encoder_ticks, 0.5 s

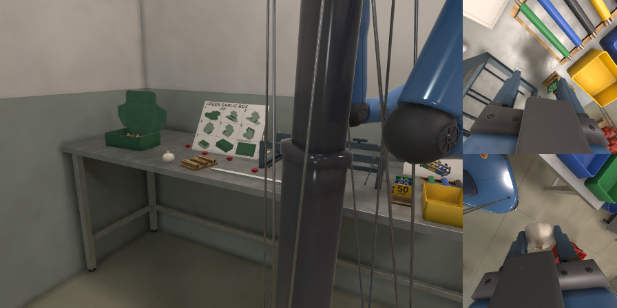R joints -8 -33 138 0 -92 -82, 274 -189 166, 21 3 -98, 98 0 21, 51. L joints 9 2 109 2 -106 -20, 450 265 156, 7 -2 -100, -21 -98 1, 70. Torso joints 821. Base. Camera -478 -611 435, 25 93 -27, 97 -25 1
1960,1667,3615,2050,1001,1110,51,2148,2066,3283,2069,837,1818,70,821,0,0,2048

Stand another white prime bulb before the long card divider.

1958,1667,3615,2050,1001,1111,48,2290,2261,3027,2047,859,1588,70,821,0,0,2048
